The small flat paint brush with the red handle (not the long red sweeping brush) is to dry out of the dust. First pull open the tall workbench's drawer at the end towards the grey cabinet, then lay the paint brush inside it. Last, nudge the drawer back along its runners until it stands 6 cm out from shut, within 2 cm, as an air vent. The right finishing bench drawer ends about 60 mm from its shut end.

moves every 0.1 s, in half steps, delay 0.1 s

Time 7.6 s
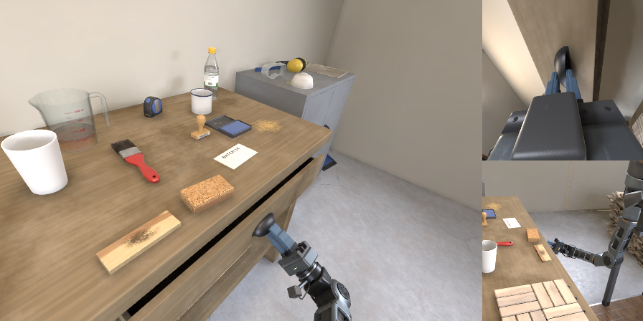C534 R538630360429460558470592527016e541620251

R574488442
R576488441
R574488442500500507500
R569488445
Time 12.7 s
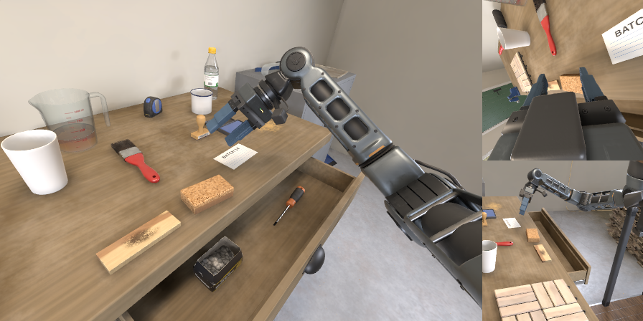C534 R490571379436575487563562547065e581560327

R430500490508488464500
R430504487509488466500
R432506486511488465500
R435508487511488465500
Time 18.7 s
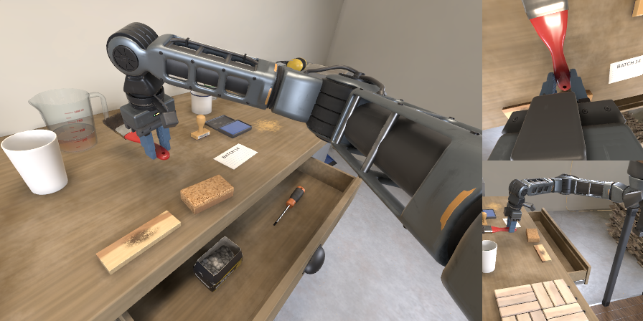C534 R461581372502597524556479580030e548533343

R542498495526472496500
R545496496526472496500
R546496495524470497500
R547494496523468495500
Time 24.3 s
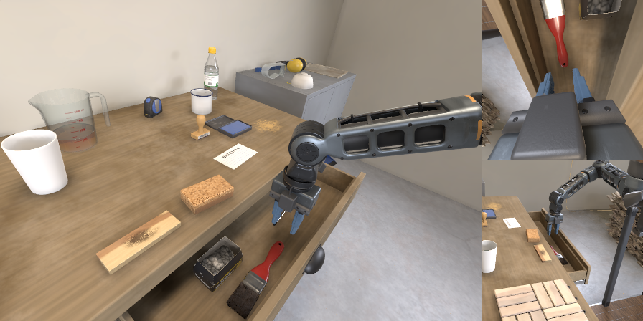C534 R542609349501600499419501558030e614509312

R591478450490508488500e541464446
R599492447490508488483e540470444
R600508445490508488500e537482446
R580530455491506489500
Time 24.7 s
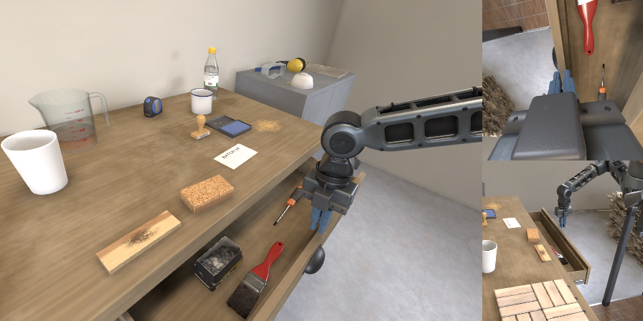C534 R561605339509599492422512562000e622503301

R545562474
R510572496498502497500
R482550516
R468522527
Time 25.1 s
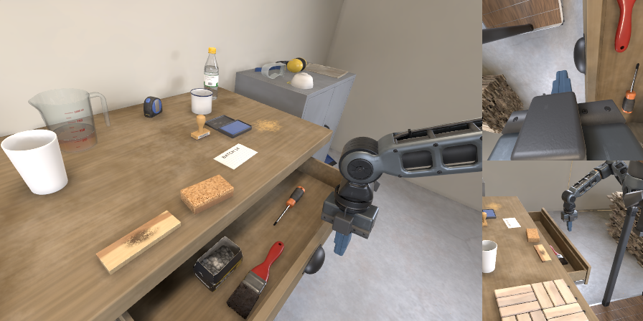C534 R568617335513598489425517563000e622511302

R465506527
R465500527503500505500
R464498530509500511500
R460498534515500517500e503510498
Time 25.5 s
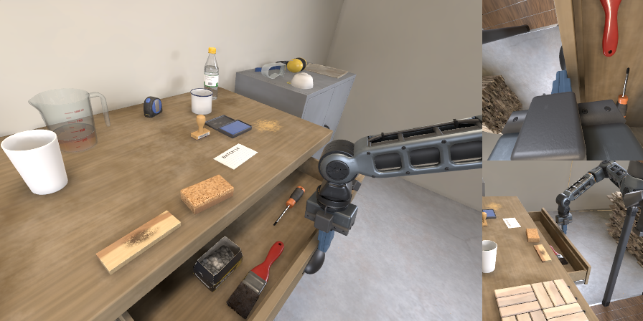C534 R561619341512599489424516564000e619515307

R460500534519500519500
R463500531520500521500
R464500530519500523500
R464500530519500523500
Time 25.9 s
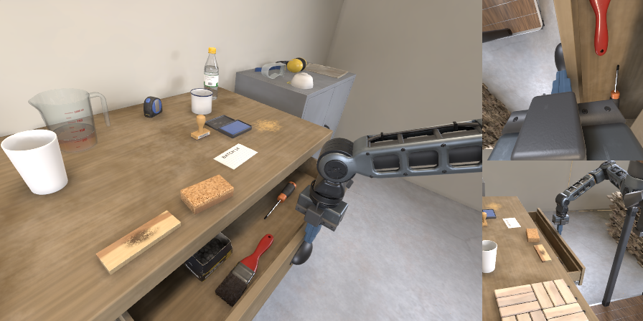C534 R554620347498600502423498564000e621519304

R464500530518500522500
R464500530518500522500
R463500531518500522500
R464500530518500522500
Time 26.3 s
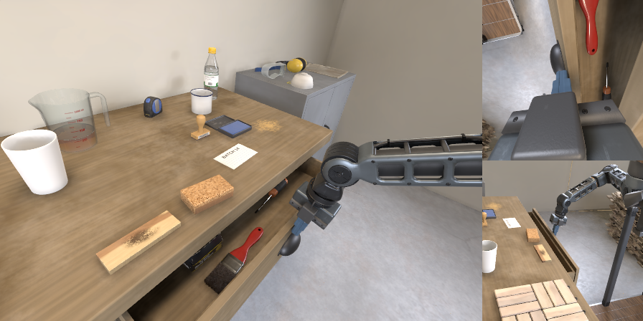C534 R547620353483598514425478563000e624526300

R464500530518500522500
R463500528518500522500
R463498528518500522500
R463498528518500522500
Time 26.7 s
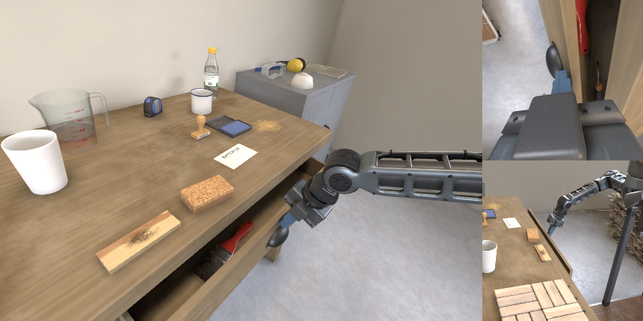C534 R540620359469592526430460559000e625535296

R461498532517500520500
R461496529514500515500
R467496526
R472496520
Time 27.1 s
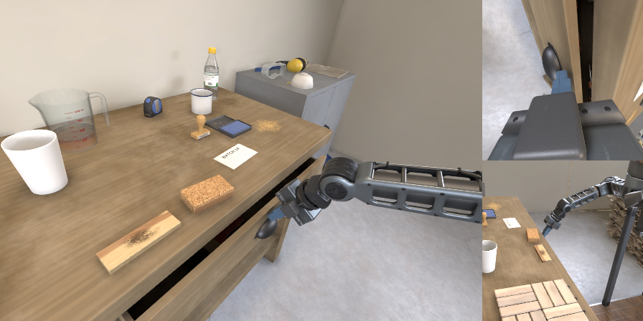C534 R532621366459584535435446554000e624542296

R474496519
R480496513
hold
R496496500
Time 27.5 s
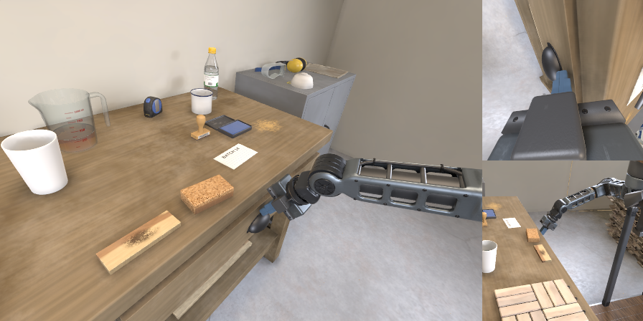C534 R528621369459584535435446554000e621543300

hold
hold
R514488484501500502524
R533476470499500498540
R549456458491500489540
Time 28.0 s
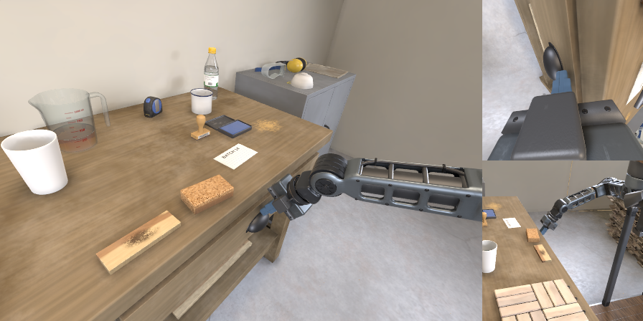C534 R531619366459585534435447554000e624541297

R552438455483500480540
R551430456480500475540
R547432459477500474540
R536444468482500478540e491410515
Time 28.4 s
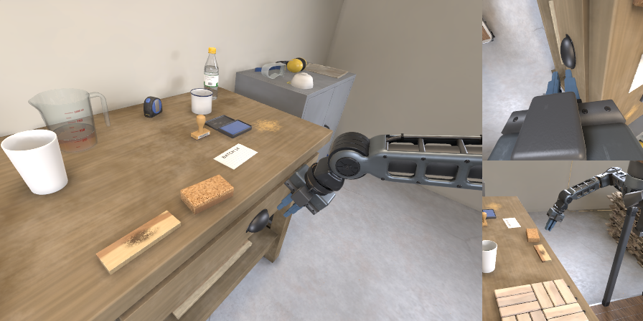C534 R542606358473594523428465560022e626521297

R524460478486500485540e492436510
R513476487493500493540e493464507
R503488493496500498540e496488505
R501494497499498498540
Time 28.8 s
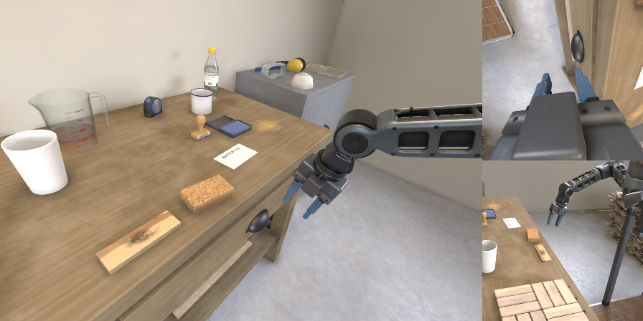C534 R545601355480597517426474562058e625512298

R501500497500498500536
hold
hold
hold
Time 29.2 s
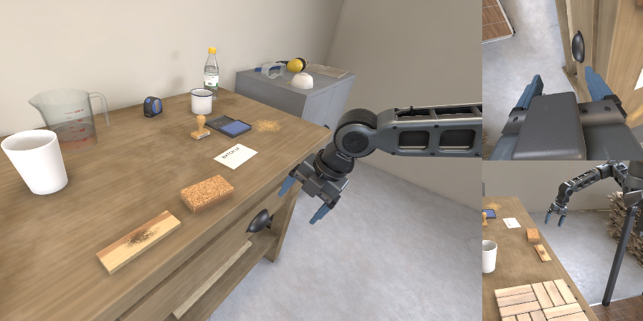C534 R545601355480597516426474562093e625512298

hold
hold
hold
hold
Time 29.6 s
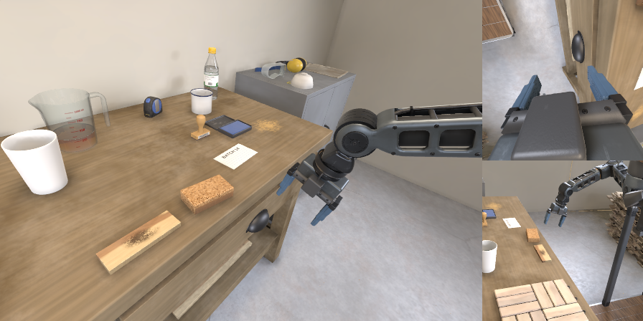C534 R545601355480597516426474562094e625512298

hold
hold
hold
hold
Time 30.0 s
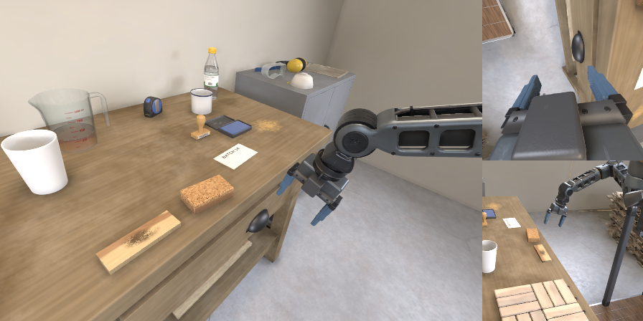C534 R545601355480597516426474562094e625512298

done
